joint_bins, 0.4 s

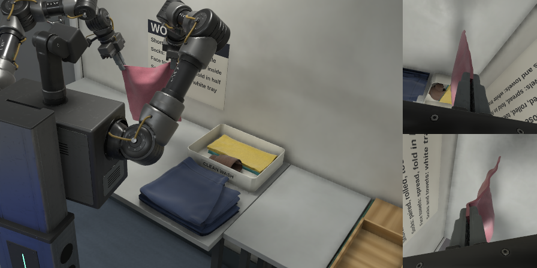R joints 137 16 -121 89 -55 30 64, 607 -116 1107, 31 19 -93, -91 -22 -35, 3. L joints 120 23 -96 91 -71 21 74, 587 92 1066, 23 -33 -92, 97 1 24, 3. Torso joints 625. Base. Camera -896 -768 1847, 80 28 -54, 36 -93 5

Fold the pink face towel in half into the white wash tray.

123 129 127 128 125 120 145 1 159 105 94 123 132 132 149 0 128 128 128 128
